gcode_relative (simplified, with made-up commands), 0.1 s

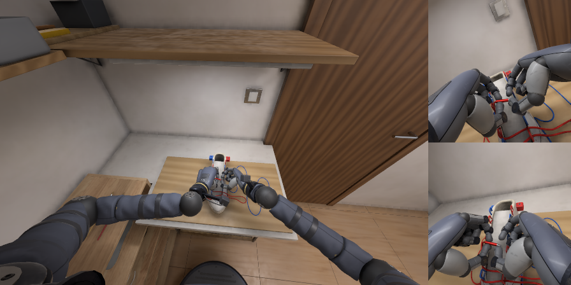R 475 4 984, 5 81 -59, 100 -8 -2, 5, tips 17 32 107, 18 62 108, 6 44 73, -10 40 64, -22 40 57. L 479 20 987, 40 -29 -87, -91 3 -42, 0, tips 17 -36 106, 19 -53 108, 7 -45 66, -10 -41 59, -22 -40 54. Base. Camera 132 7 1560, 71 6 -70, 8 -100 0

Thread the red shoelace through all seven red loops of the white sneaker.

T1 G91 G1 X-0.1 Y-4.0 Z-0.1 A0.0 B0.0 C0.0 S4.8
